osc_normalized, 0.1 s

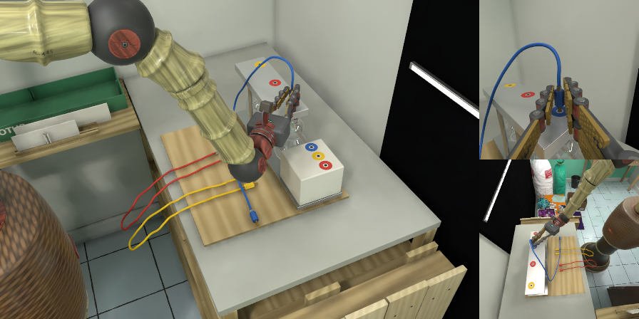R 832 34 1100, 84 55 3, 55 -84 2, 16. Camera 240 -734 1773, 36 64 -68, 85 -53 -6

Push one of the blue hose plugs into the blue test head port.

[-0.004, -0.001, -0.021, 0.000, 0.000, 0.000, 1.00]
